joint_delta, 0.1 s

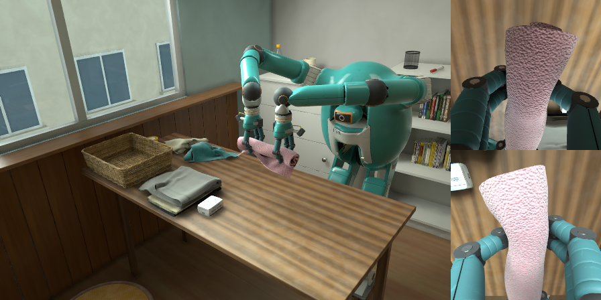R joints 131 59 -115 86 119 -71 -139, 557 -202 968, 1 0 -100, -100 -2 -1, 17, tips 0 -18 145, 12 16 146, -12 16 146. L joints 120 22 -85 56 -74 88 59, 560 -54 968, -1 0 -100, 100 1 -1, 13, tips 0 19 145, 12 -10 146, -12 -12 147. Torso joints 435. Base. Camera 1603 653 1557, -66 -64 -40, -67 74 -6

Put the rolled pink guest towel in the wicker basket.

R494497505471504487483485t500506498i500495498m500495498 L505467501431498510461487t500493498i500505498m500508497 B500500500
